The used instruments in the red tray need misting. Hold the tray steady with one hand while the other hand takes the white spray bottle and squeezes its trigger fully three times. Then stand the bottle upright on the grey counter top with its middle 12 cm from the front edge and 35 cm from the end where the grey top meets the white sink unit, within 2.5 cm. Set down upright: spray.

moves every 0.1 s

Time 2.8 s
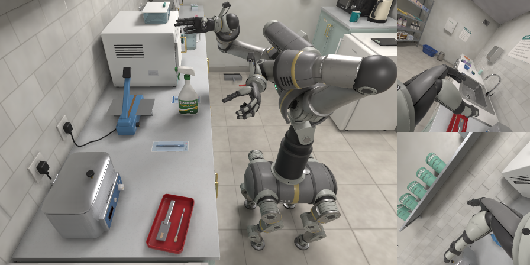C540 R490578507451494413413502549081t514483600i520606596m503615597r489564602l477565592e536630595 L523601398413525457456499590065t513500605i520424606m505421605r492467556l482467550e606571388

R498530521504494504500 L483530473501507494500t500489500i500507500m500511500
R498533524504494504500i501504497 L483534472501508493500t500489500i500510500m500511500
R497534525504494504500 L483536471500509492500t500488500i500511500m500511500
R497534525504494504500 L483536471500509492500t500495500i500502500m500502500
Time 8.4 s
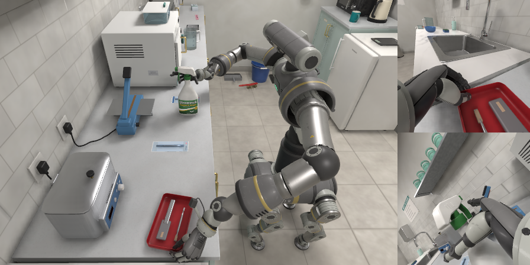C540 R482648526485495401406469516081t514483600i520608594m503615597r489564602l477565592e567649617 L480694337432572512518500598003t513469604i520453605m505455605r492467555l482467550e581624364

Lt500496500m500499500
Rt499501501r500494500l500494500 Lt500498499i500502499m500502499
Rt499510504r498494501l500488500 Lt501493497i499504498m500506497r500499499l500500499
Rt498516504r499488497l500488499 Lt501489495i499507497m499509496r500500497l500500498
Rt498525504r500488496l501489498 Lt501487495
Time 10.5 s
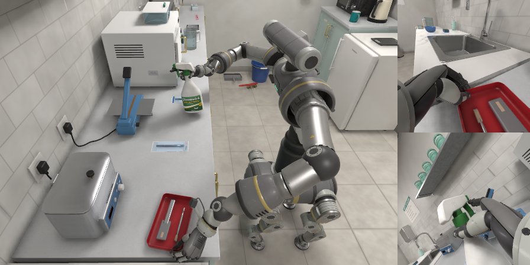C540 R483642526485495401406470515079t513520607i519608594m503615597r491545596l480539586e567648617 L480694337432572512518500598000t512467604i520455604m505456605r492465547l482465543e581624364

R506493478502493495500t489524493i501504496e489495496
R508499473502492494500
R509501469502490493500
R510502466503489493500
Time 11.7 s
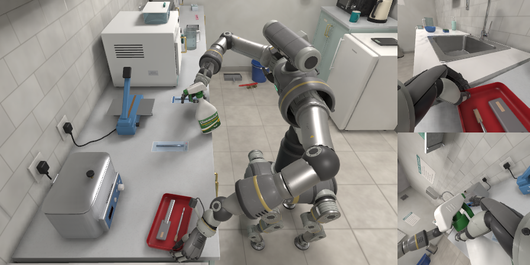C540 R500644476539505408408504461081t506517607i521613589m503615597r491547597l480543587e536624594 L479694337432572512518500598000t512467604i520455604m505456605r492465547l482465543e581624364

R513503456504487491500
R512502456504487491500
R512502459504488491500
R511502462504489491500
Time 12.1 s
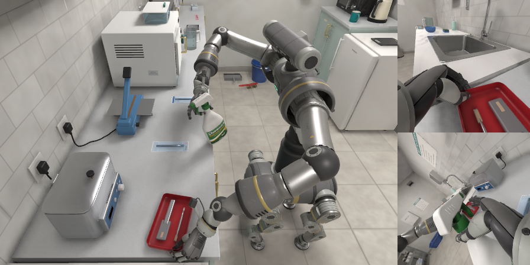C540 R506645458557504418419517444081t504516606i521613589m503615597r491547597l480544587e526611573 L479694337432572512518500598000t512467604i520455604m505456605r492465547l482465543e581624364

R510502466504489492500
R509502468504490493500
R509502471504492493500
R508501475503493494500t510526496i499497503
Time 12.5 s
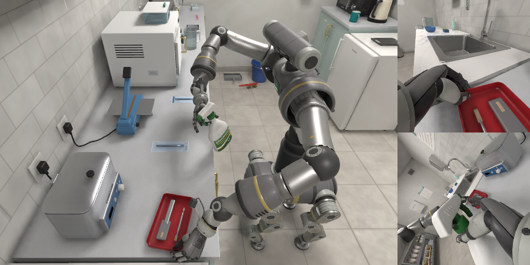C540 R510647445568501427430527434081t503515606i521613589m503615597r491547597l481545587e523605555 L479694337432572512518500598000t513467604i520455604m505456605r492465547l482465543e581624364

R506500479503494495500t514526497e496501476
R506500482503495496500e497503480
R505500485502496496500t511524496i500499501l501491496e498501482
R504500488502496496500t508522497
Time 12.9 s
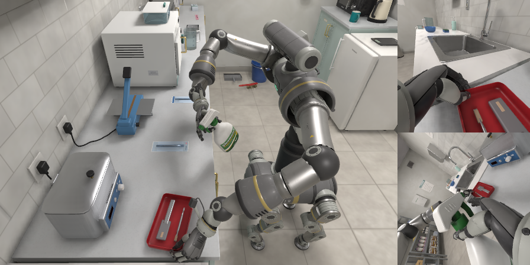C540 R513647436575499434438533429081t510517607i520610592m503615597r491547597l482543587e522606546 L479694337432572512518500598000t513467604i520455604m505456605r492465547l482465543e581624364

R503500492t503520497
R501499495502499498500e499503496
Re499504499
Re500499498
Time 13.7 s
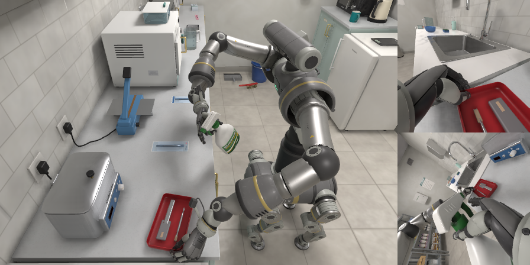C540 R515648433577498436441535427081t511517607i520610592m503615597r491546597l481543587e521608543 L479694337432572512518500598000t513467604i520455604m505456605r492465547l482465543e581624364

R504502501501498499500
R507505503501497499500
R510507504502496498500
R512508504502495498500
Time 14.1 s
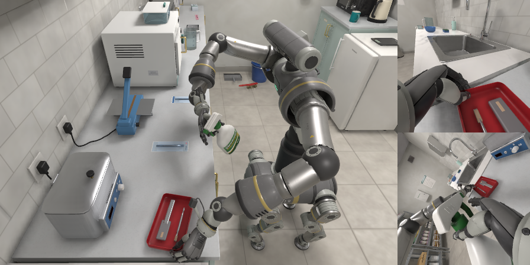C540 R516650434579498439443535426081t511517607i520610592m503615597r491546597l481543587e521609543 L479694337432572512518500598000t513467604i520455604m505456605r492465547l482465543e581624364

R513508504501495499500
R511507503501496499500
R507504503501497499500
R505502502
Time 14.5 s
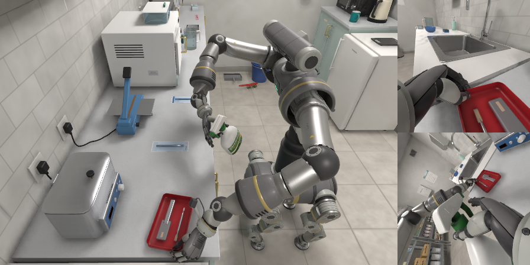C540 R522654436583497444449535422081t511517607i520610592m503615597r491546597l481543587e520611543 L479694337432572512518500598000t513467604i520455604m505456605r492465547l482465543e581624364

R502500501502499499500
R501499500
hold
hold
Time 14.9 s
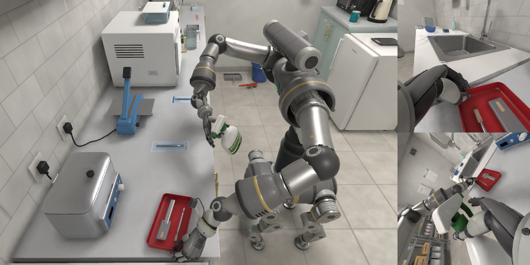C540 R522654436584498445449536421081t511517607i520610592m503615597r491546597l481543587e520611543 L479694337432572512518500598000t513467604i520455604m505456605r492465547l482465543e581624364

Rt502521497i499494504m500493503
Ri499495504m500487507
Rt501522497i499488507m500487507
Ri499488506m499487505 Lt502488495i498505498r499499500
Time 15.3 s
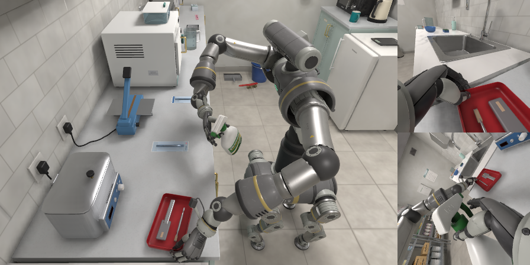C540 R522654436584498445449536421075t510516607i519603597m503604603r491546597l481543587e520611543 L479694337432572512518500598000t513467604i520455604m505456605r492465547l482465543e581624364

Ri500488506m499487504
Ri500487505m499486504
Rt504524497i499487504m500486503
Rt505524496i499487503m500486501
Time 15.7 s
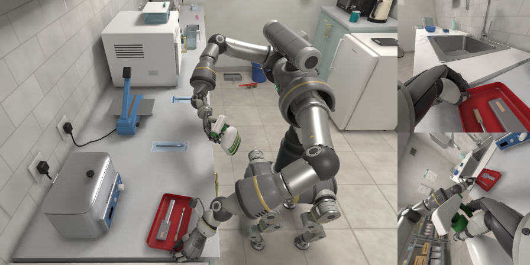C540 R522654436584498445449536421060t509515607i519588604m502587608r491546597l480544587e520611543 L479694337432572512518500598000t513467603i519456604m505456605r491464547l482465543e581624364

Ri499487503m501486501
Rt506524496i499487502m501486500
hold
hold
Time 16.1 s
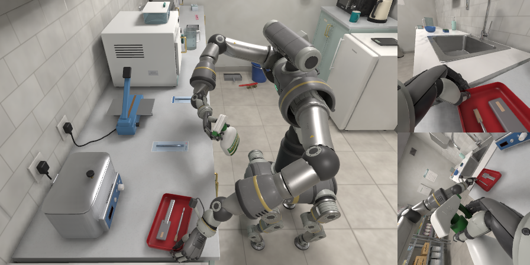C540 R522654436584498445449536421050t509514607i519581605m503573609r491545597l481543587e520611543 L479694337432572512518500598000t513467603i519456604m505456605r491464547l482465543e581624364

Ri499493501m500487498
Ri499494501m500487498
Ri499494501m500489498
Ri499494501m500493499
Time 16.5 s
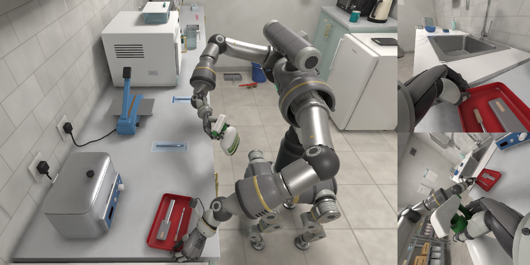C540 R522654436584498445449536421047t509514607i518578606m503568608r491545597l481542587e520611543 L479694337432572512518500598000t513467603i519456604m505456605r491464547l482465543e581624364

Ri500493500m500495499
hold
Rm501490497
Rt507526496i499487500m501487497
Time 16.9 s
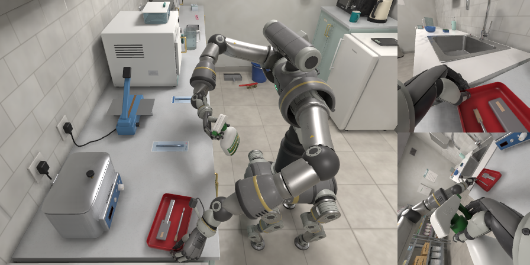C540 R522654436584498445449536421047t509513607i519577605m502568608r491545597l481542587e520611543 L479694337432572512518500598000t513467603i519456604m505456605r491464547l482465543e581624364

Lt501488496i500504499
Ri499489500m500491498
Ri499492500m500495499
Ri499493500m500496499l501493497
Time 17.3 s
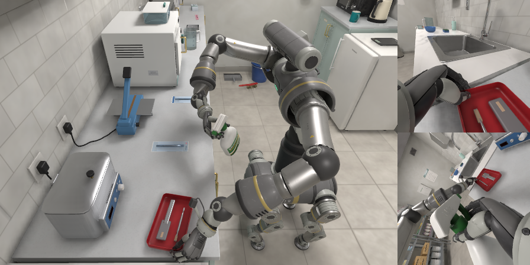C540 R522654436584498445449536421043t509513607i518573606m503563607r491544596l481542587e520611543 L480694337432572512518500598000t513467604i520456604m505456605r491464547l482465543e581624364

hold
hold
hold
Rt505527496
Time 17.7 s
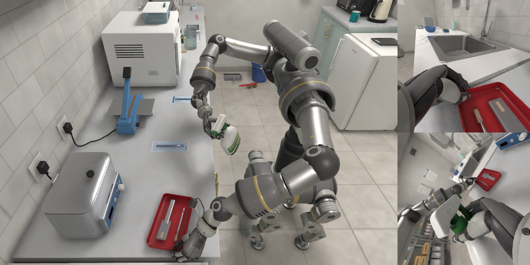C540 R522654436584498445449536421044t510512607i517574605m503563607r491544596l480542587e520611543 L480694337432572512518500598000t513467604i520456604m505456605r491464547l482465543e581624364

hold
hold
Ri500491500m501491498
Ri500489500m501489497
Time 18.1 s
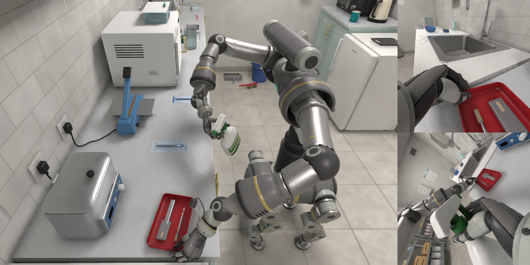C540 R522654436584498445449536421043t509512607i517573605m503563607r491544596l480542587e520611543 L480694337432572512518500598000t513467604i520456604m505456605r491464547l482465543e581624364

Rt506527496m501490497
hold
Rt507528496i500492499m500494498
hold
hold
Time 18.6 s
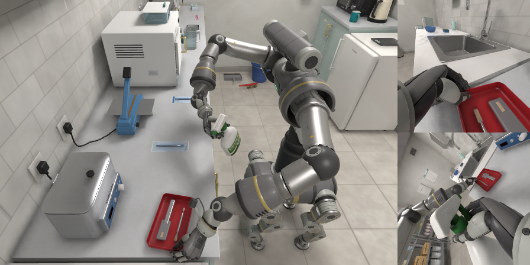C540 R522654436584498445449536421042t509512607i518572605m503561607r491543596l480542587e520611543 L480694337432572512518500598000t513467604i520456604m505456605r491464547l482465543e581624364

hold
hold
Rt506528496i500490500m501491497
hold
hold
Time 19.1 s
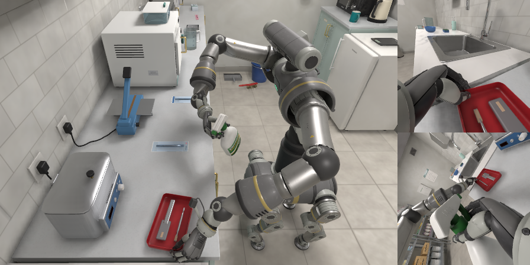C540 R522654436584498445449536421041t509512607i518571605m503560607r491543596l480541587e520611543 L480694337432572512518500598000t513467604i520456604m505456605r491464547l482465543e581624364

hold
hold
Rm500493498
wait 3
Ri500489500m500491498
hold
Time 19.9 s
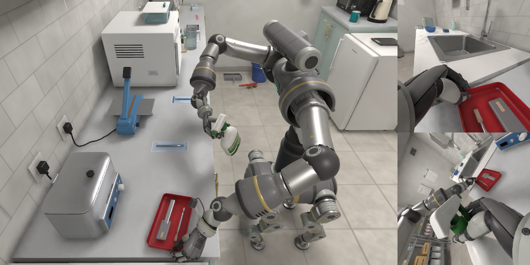C540 R522654436584498445449536421040t509512607i518570606m503559607r491543596l480541587e520611543 L479694337432572512518500598000t513467604i520456604m505456605r491464547l482465543e581624364

hold
hold
Rm501493498
Rm501494498
hold
hold
Li499505498
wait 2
Rm500492497
Ri499489499m500491497
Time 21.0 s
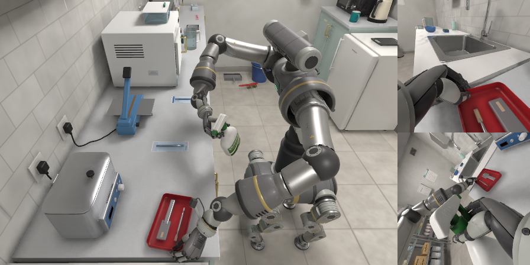C540 R522654436584498445449536421040t509512607i518570606m503558607r491543596l481542587e520611543 L479694337432572512518500598000t513467604i520456604m505456605r491464547l482465543e581624364

hold
hold
Rm501493497
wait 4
Ri500490499m500491498
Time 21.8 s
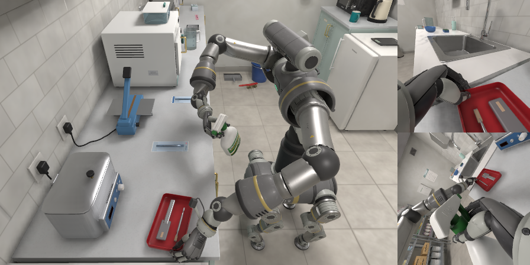C540 R522654436584498445449536421039t509512607i517569606m503557607r491543596l480541587e520611543 L479694337432572512518500598000t513467604i520456604m505456605r491464547l482465543e581624364

Ri500489499m500490498
hold
hold
Ri500490499m500493498
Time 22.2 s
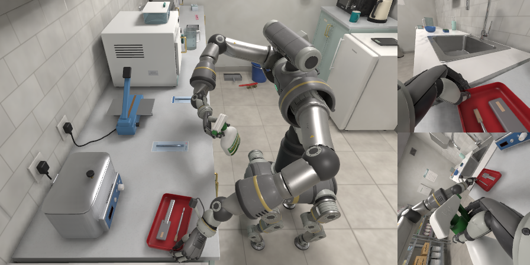C540 R522654436584498445449536421038t509512607i518569606m503555607r491543596l480541587e520611543 L479694337432572512518500598000t513467604i520456604m505456605r491464547l482465543e581624364

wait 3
Lm500507497
hold
hold
Ri500507500m500509500
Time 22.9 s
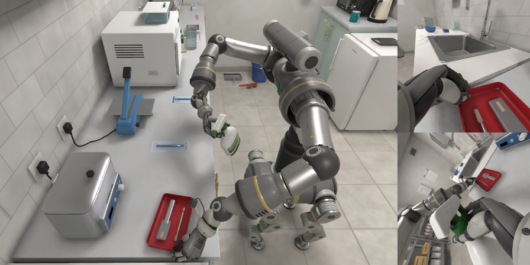C540 R522654436584498445449536421038t509512607i518569606m502556608r491543596l480541587e520611543 L480694337432572512518500598000t513467604i520456604m506456605r491464547l482465543e581624364

Ri500513499m500512502
Ri501513498m500513502
Ri502513497m501514500
Rt505527496i502513496m502514499
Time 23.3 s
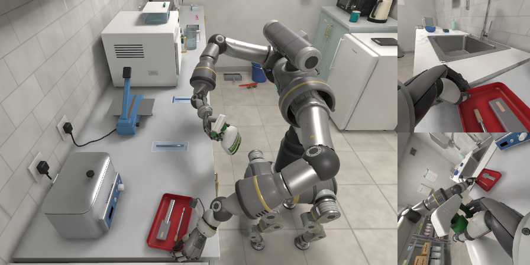C540 R522654436584498445449536421056t510514607i519588603m502577610r491544596l480542587e520611543 L480694337432572512518500598000t513467604i520456604m506456605r491464547l482465543e581624364

Ri502512496m502514499
Rt503523497i501512495m500514498r500490494l503493496
Rt501522497m498514497
Ri500506497m498513496
